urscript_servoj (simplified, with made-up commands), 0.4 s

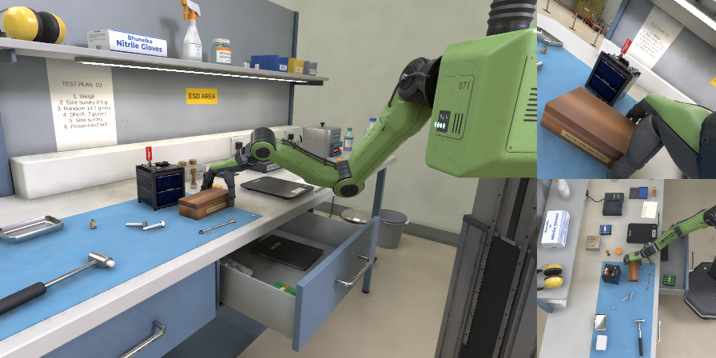R joints 13 32 107 -83 45, 542 -398 223, 16 -11 -98, 73 -65 19, 93, tips 15 -7 124, 21 101 126, 4 101 125, -12 102 122. Torso joints 727. Camera 559 544 532, -17 -95 -26, -99 17 4
servoj([0.2230, 0.5561, 1.8758, -1.4558, 0.7881])
rq_move(8)
set_thumb([0.015, -0.007, 0.124])
set_index([0.021, 0.101, 0.126])
set_middle([0.004, 0.101, 0.125])
set_ring([-0.012, 0.102, 0.122])
set_torso([0.727])

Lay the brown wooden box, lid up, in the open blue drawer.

servoj([0.3366, 0.4566, 1.7937, -1.5454, 0.7077])
rq_move(7)
set_index([0.021, 0.101, 0.125])
